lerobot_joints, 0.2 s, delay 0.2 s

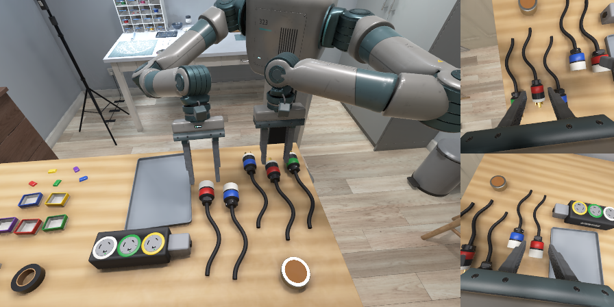R joints 71 15 -64 98 -122 92 34, 677 42 86, 34 26 -91, 61 -79 0, 59. L joints 91 40 -89 128 -97 97 123, 508 178 81, 15 10 -98, 58 -81 0, 56. Torso joints 689. Camera 984 327 587, -60 -38 -70, -52 85 -3
{"right_j1.pos": 71.2, "right_j2.pos": 14.9, "right_j3.pos": -63.8, "right_j4.pos": 97.6, "right_j5.pos": -121.9, "right_j6.pos": 91.9, "right_j7.pos": 34.4, "right_grip.pos": 46, "left_j1.pos": 90.8, "left_j2.pos": 39.5, "left_j3.pos": -88.6, "left_j4.pos": 127.6, "left_j5.pos": -97.2, "left_j6.pos": 96.6, "left_j7.pos": 123.1, "left_grip.pos": 44, "t1.pos": 689.3}

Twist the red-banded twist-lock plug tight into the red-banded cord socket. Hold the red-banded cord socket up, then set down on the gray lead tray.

{"right_j1.pos": 67.9, "right_j2.pos": 14.4, "right_j3.pos": -66.0, "right_j4.pos": 94.8, "right_j5.pos": -125.4, "right_j6.pos": 87.8, "right_j7.pos": 33.3, "right_grip.pos": 46, "left_j1.pos": 87.1, "left_j2.pos": 39.5, "left_j3.pos": -91.8, "left_j4.pos": 126.7, "left_j5.pos": -102.6, "left_j6.pos": 94.1, "left_j7.pos": 122.3, "left_grip.pos": 44, "t1.pos": 689.6}
